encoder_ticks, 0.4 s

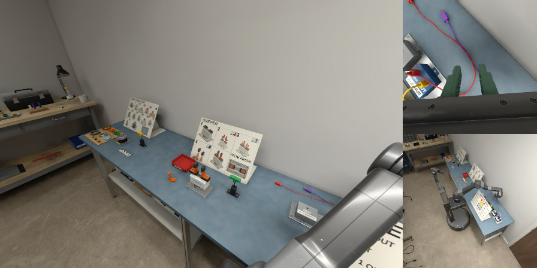R joints 30 61 36 29 90 99, 670 -297 133, 15 47 -87, 77 -61 -20, 28. Torso joints 468. Base. Camera -94 50 686, 71 50 -50, 58 -82 0
2391,2738,2460,2376,3073,3175,28,468,0,0,2048

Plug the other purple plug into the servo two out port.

2367,2752,2532,2603,3100,2915,28,468,0,0,2048
